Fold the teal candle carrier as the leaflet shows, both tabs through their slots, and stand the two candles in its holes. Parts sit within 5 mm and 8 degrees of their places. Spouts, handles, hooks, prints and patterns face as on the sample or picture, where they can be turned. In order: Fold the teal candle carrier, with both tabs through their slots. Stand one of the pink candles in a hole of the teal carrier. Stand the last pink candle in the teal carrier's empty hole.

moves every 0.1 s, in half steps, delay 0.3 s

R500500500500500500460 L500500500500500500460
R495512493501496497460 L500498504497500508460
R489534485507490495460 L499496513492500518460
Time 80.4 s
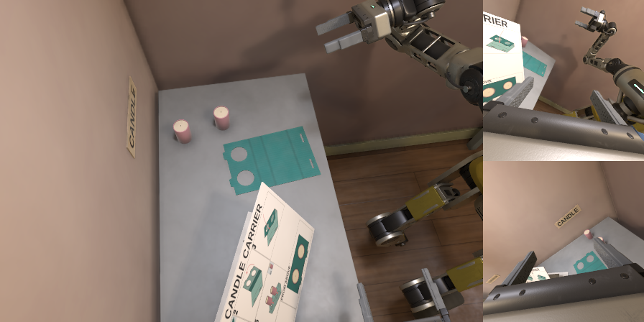C562 R537650406407532484500543590110e605691452 L564686286492519598591461515110e632710232

R480558474511482491471 L498494520488500529460
R474578463514474488500 L499494524486500534465
R473590455516470487500 L497492525487500536500
R474594452518470486500 L497492525487502536500
R476596452520470485500 L497492525487502536500
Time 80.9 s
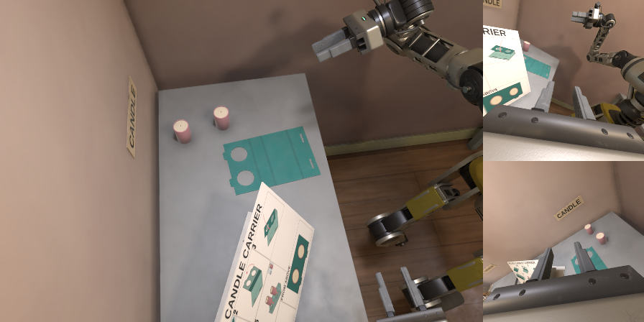C562 R534659401410538477493538592041e606695451 L563685289489524597596477517030e631710232

R479598450521470487500e508488508 L497494525487500536500
R482600447521470487500 L497492523487500536500
R484598446521472487500 L498492522486500534500
R486590450520474490500 L498492522488500533500
R490580454518476492500 L500494520489500531500
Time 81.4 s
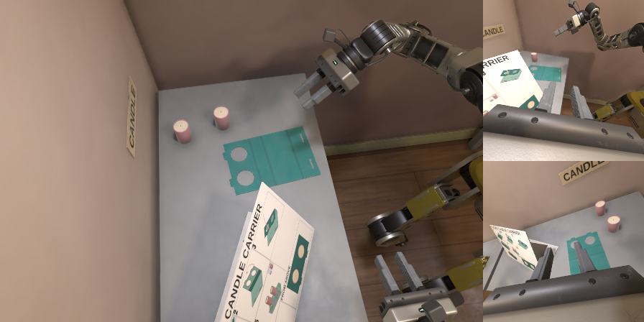C562 R527686388426555462470523592041e609697451 L563683296480531593598513517030e630710233

R494572459518480492500e463458500 L499494518488500529500
R496562465517484493500e460482488 L498494520489500531500
R497552471513486495500 L497492523488502533500
R497530482 L498492522487502531500
L499492518489500526500
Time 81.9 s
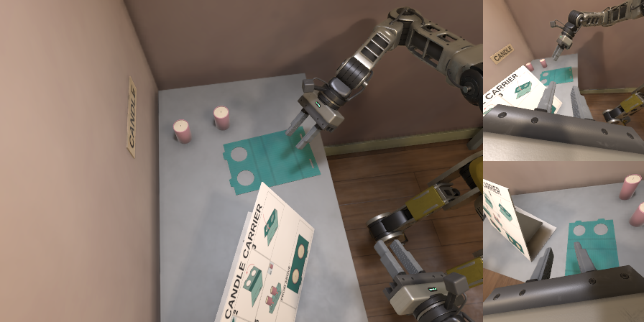C562 R524708376439568458452511587041e602686453 L562682301471534589590541514030e629711234

L500496511494500516500
hold
R500500500
hold
R500500500500498500500 B501500499
